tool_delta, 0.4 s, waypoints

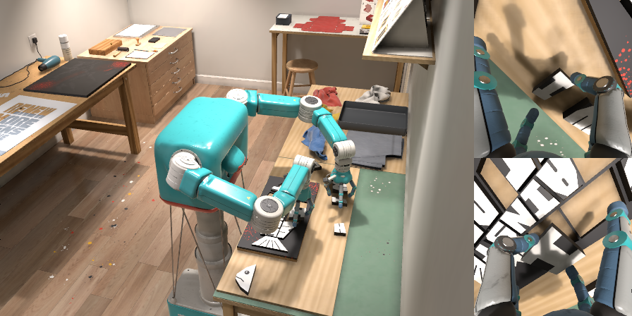R 188 1133 1378, -8 100 2, 97 8 -23, 56, tips 0 -34 123, 87 0 116, 0 36 123, -86 0 116. L 375 1150 1498, 0 100 0, -99 0 16, 66, tips 0 40 123, 96 0 108, 0 -40 123, -96 0 109. Base. Camera 1212, -2 54 84, 100 4 0

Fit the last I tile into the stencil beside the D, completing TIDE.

R508493506501501519485t500504499i500500500m500494499r499500500 L500500500500500500501t500501500i500500500m500500500r500500500 B500500500
